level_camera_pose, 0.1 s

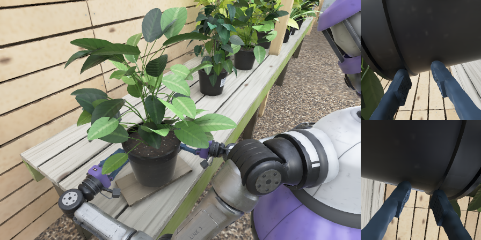R 2 557 654, -96 -12 24, 13 -99 6, 29. L -213 552 557, 52 -11 85, 12 99 5, 30. Camera 720, 0 57 82, 100 0 0
R500639413404488524513401506029 L447638389552489585512599505030

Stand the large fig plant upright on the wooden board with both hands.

R498640410403488521514401506030 L450640391554488583513599506030
